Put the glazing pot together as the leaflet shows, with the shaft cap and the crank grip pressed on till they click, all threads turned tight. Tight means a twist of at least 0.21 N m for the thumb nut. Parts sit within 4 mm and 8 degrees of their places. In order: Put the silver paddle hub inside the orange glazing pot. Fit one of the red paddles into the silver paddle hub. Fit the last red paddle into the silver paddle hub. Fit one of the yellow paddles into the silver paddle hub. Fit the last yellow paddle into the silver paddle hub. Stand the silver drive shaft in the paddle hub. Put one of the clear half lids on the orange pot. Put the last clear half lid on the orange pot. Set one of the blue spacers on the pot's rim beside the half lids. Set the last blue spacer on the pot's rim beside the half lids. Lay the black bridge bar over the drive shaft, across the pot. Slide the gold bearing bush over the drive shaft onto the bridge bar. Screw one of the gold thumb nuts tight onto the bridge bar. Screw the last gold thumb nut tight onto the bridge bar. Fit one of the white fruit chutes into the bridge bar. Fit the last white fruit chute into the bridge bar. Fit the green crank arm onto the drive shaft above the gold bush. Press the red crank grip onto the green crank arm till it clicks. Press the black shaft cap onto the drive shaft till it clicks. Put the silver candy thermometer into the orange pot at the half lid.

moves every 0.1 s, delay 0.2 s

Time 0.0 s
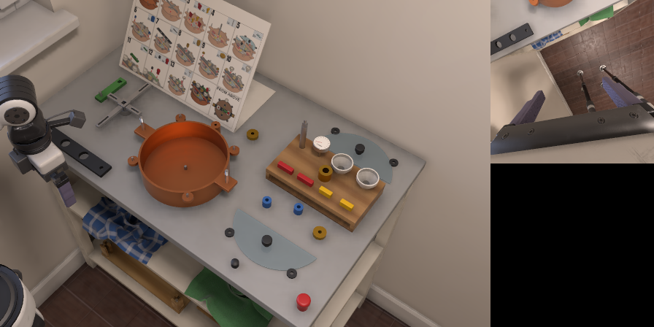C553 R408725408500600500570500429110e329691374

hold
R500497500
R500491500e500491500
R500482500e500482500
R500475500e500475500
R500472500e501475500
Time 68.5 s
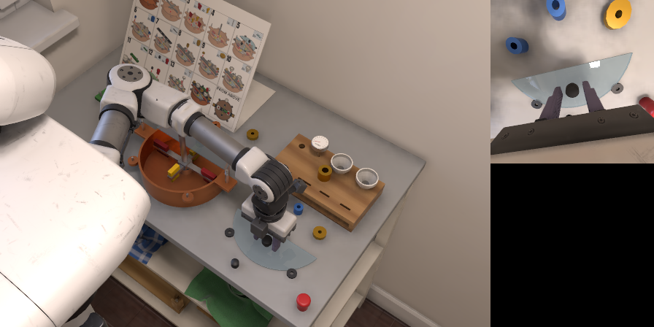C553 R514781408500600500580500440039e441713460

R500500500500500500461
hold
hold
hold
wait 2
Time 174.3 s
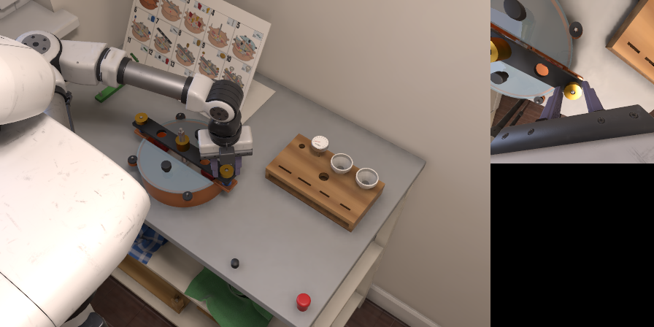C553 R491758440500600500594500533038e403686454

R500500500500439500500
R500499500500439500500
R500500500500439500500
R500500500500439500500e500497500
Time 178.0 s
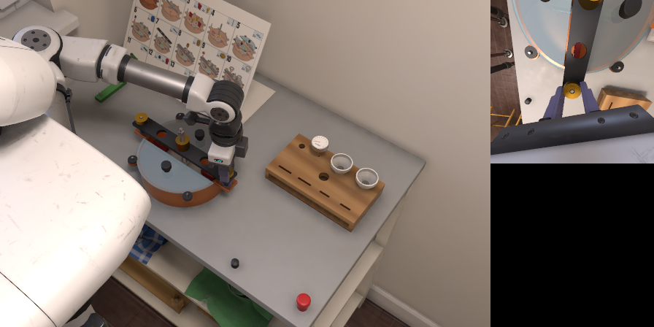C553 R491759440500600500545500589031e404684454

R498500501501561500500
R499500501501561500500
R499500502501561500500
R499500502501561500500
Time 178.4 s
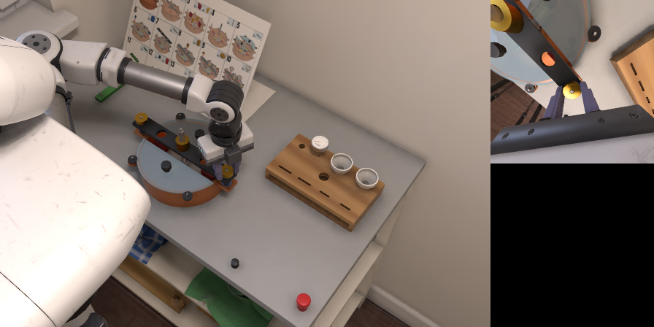C553 R491759440500600500597500526031e403687454

R499500502500561500500
R499500502500561500500e499506500
R500500502501561500500
R500500502501561500500
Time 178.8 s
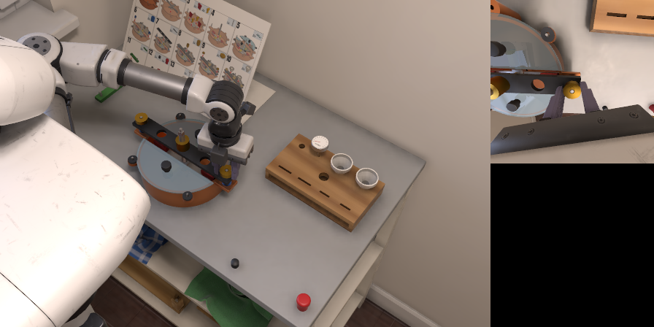C553 R491759440500600500583500445031e403688455

R500500501500560500500
R500500501500557500510
R500500501500537499507
R500500501500516499500
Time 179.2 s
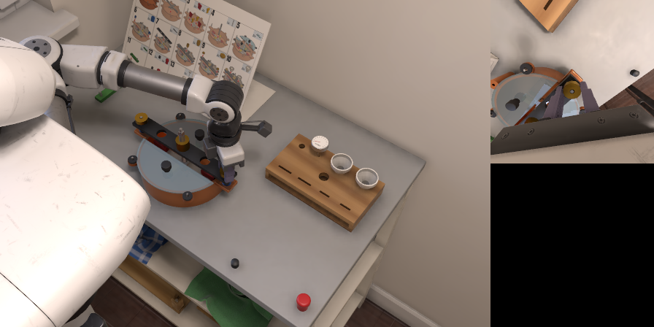C553 R491759440499600500508500400031e403690455

hold
hold
hold
R500500500500496500500
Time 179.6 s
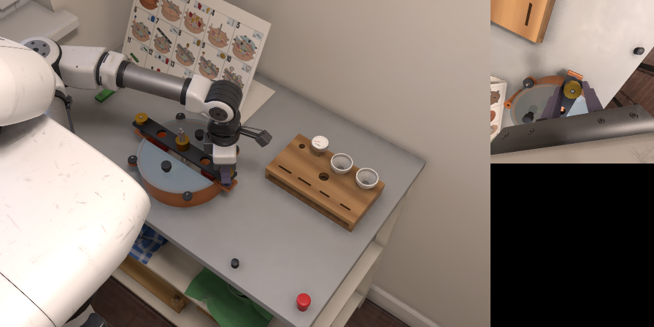C553 R491759440500600500502500400038e402690455

R500500500500476500500
R500500500500455500500
R500500499500442500500e502498500
R500500499500439500500
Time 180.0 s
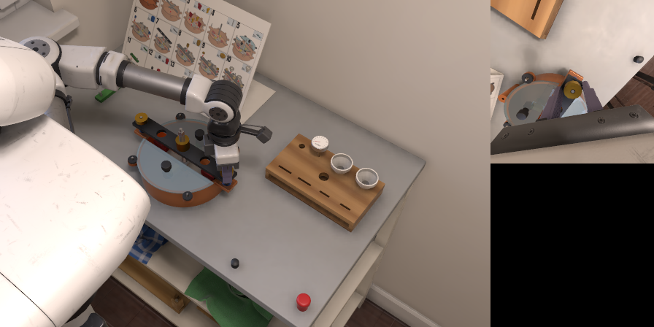C553 R491759440500600500532500405038e402690454

R500500500500439500500
R500500500500439500500
R500500500500439500500
R500500500500439500500
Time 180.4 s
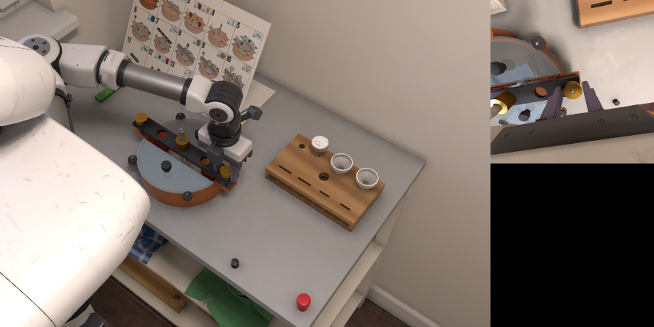C553 R491759440500600501592500461038e403688454

R500500501499439500500
R500500500499439499500e500499499
R500500500500439500500
R500500500500439500500
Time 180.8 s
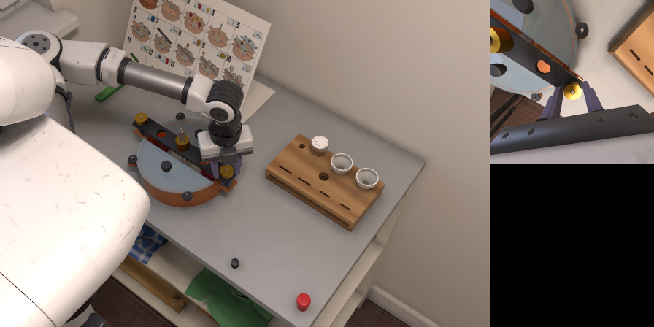C553 R491759440500600500585500552038e403686454

R500500500500439500500
R500500500500439500500
R500500500500440500500
R500500500500440500500e500495499
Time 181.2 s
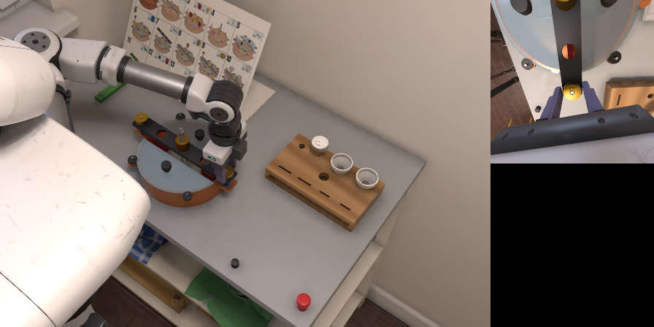C553 R491759440500600500528500596038e404684454

R500500500500439500500
R500500500500439500500
R500500500500439500500
R500500500500439500500e502494499
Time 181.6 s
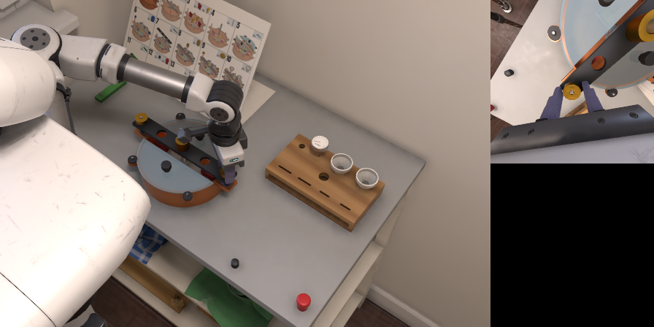C553 R491759440500600500447500585038e404681454

R500500500500439500500
R500500500500439500500
R500500500500439500500
R500500500500439500500e501494499
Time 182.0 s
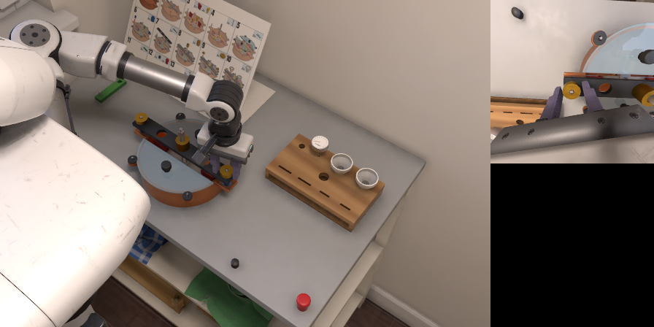C553 R491759440500600500401500516038e405678453

R500500500500439500500
R500500500500443500462
R500500500500463500500
R500500500500485500500
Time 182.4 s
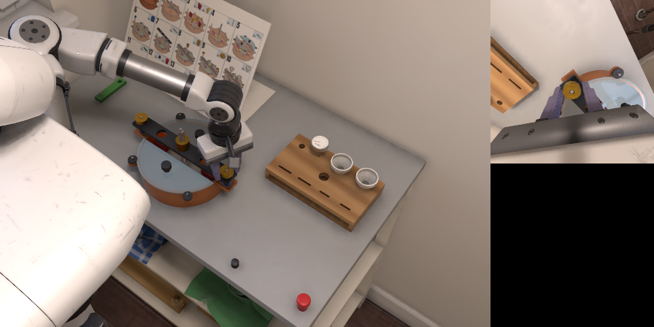C553 R491759440500600500422500438038e405675452

hold
hold
hold
hold
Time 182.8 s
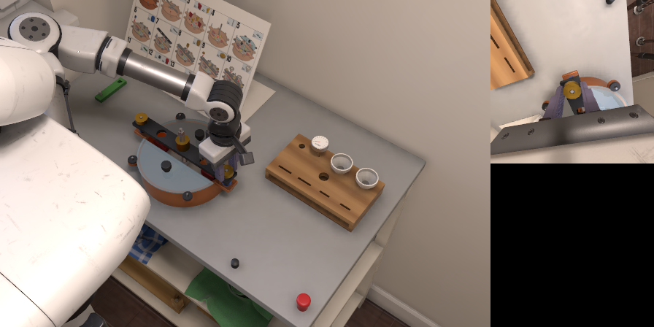C553 R491759440500600500430500428031e406674452

hold
R500500500500522500500
R500500500500545500500
R500500500500558500500
R500500500500559500500
R500500500500559500500
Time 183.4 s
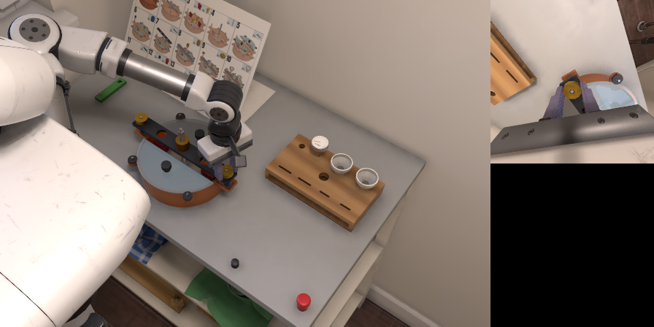C553 R491759440500600500408500460031e405676453

R499500500500559500500
R499500499501559500500
R499500500501559500500e497509501
R499500500500559500500
